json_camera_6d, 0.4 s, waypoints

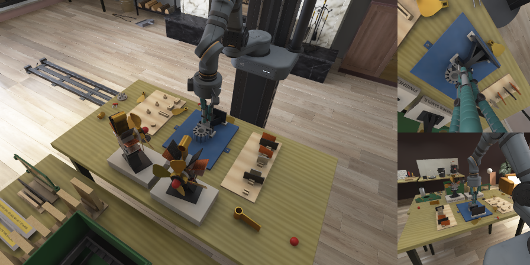R 29 -58 957, -1 69 73, 52 -62 59, 9. Base. Camera 745, 1 -69 -73
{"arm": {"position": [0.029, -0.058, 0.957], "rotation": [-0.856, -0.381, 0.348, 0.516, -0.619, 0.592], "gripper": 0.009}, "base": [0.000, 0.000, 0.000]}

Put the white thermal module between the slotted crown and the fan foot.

{"arm": {"position": [0.029, -0.042, 0.973], "rotation": [-0.857, -0.381, 0.348, 0.516, -0.619, 0.593], "gripper": 0.000}, "base": [0.000, 0.000, 0.000]}
